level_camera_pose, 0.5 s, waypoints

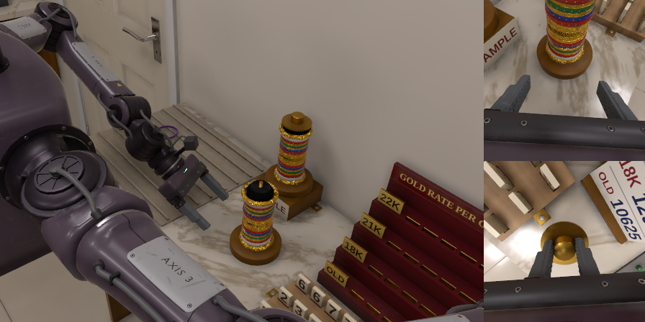R 353 724 308, 13 98 11, 98 -15 14, 29. L -30 725 768, 71 64 -28, -37 0 -93, 91. Base. Camera 797, 3 61 79, 100 -5 0
R588681327513598511598485514029 L493681442571564472463500407091 B500500500

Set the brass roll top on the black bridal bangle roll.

R577665349524592531556461573021
